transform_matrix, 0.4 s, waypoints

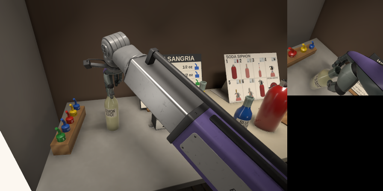R 514 517 183, 0 0 -100, 91 42 0, 41, tips 15 18 122, 24 73 123, 6 76 122, -8 31 78, -18 32 70. Base. Camera -30 328 466, 88 9 -46, 11 -99 3
matrix: -0.421 0.907 0.002 0.514 0.907 0.421 0.002 0.517 0.001 0.002 -1.000 0.183; gripper: 0.041; thumb: 0.015 0.018 0.122; index: 0.024 0.073 0.123; middle: 0.006 0.076 0.122; ring: -0.008 0.031 0.078; little: -0.018 0.032 0.070
base: 0.000 0.000 0.000

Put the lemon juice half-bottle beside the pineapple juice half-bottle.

matrix: -0.421 0.907 0.002 0.514 0.907 0.421 0.002 0.517 0.001 0.003 -1.000 0.180; gripper: 0.033; thumb: 0.015 0.024 0.121; index: 0.024 0.071 0.123; middle: 0.006 0.073 0.122; ring: -0.008 0.031 0.077
